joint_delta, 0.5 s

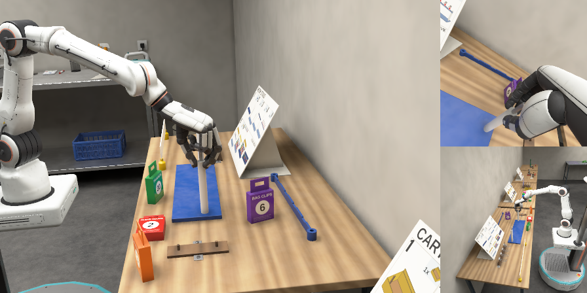R joints 28 10 102 15 38 -46, 643 -224 183, 4 1 -100, 99 -13 4, 12, tips 23 51 177, 33 85 178, 8 85 178, -14 59 88, -30 58 80. Torso joints 403. Base. Camera 607 -1439 616, 8 95 -31, 99 -10 -5

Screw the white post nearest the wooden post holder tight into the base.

R500500501501500500499t509500500i496507499m492493499r500500500l500500499 B500500500
